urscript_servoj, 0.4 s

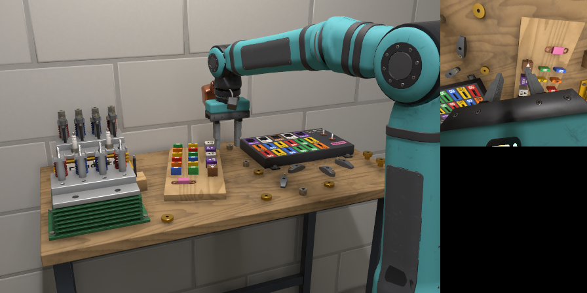R joints -3 0 103 1 78 12, 648 38 114, -1 1 -100, 15 99 1, 46. Base. Camera -335 613 531, 82 -46 -35, -49 -87 0
servoj([-0.0604, -0.0049, 1.7940, 0.0096, 1.3585, 0.2108])
rq_move(149)
set_base([0.000, 0.000, 0.0000])

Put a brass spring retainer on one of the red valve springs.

servoj([0.1095, 0.0058, 1.8702, -0.0002, 1.2700, 0.0424])
set_base([0.000, 0.000, -0.0001])
